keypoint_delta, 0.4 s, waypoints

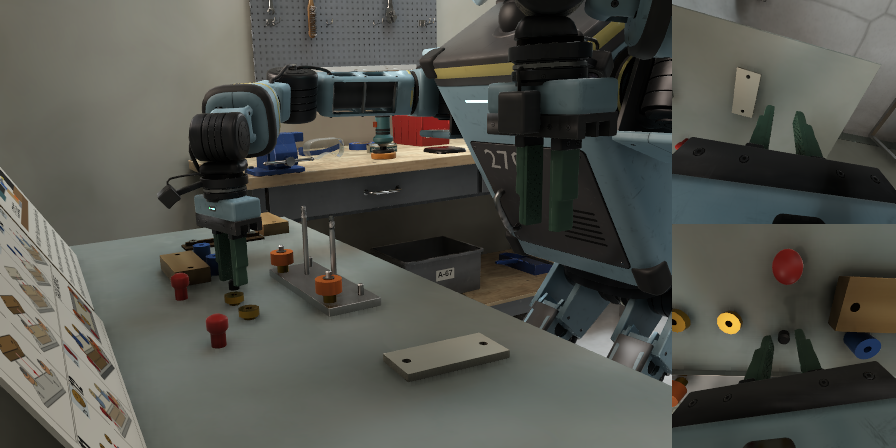R -169 267 901, 1 100 1, -66 0 75, 30. L 189 122 562, 0 100 0, 45 0 -89, 27. Base. Camera 290, -1 21 98, 100 5 0

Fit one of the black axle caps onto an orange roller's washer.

R500507500
